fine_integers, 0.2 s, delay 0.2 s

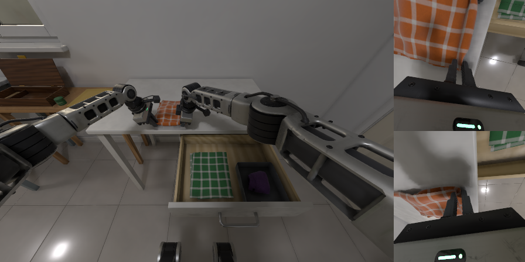R 613 71 160, 26 26 -93, -96 0 -27, 12. L 612 208 160, 26 -26 -93, -96 0 -27, 13. Base. Head 0 45. Camera 121 0 592, 71 0 -71, 0 -100 0
61338,7050,16013,-19953,19164,-179,1220,61229,20791,15990,-21316,22151,-5907,1255,0,0,0,7,7832

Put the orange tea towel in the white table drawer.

62443,7111,15666,-19869,19206,-241,530,62346,20793,15656,-21316,22151,-5907,655,20,-8,-2,21,7813
